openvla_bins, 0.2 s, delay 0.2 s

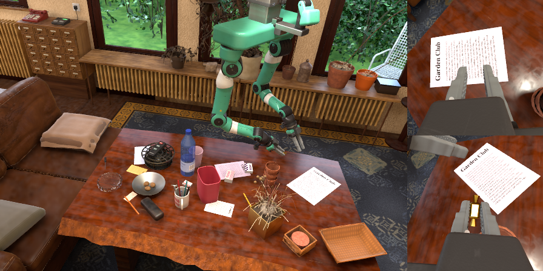R 467 101 1869, 71 45 55, -8 82 -57, 14. L 584 77 1894, 43 89 17, -77 46 -45, 22. Base. Camera 1417, 5 -81 -59

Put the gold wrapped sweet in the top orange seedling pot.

115 141 130 107 114 138 39 128 128 128 128 128 128 70 128 128 128
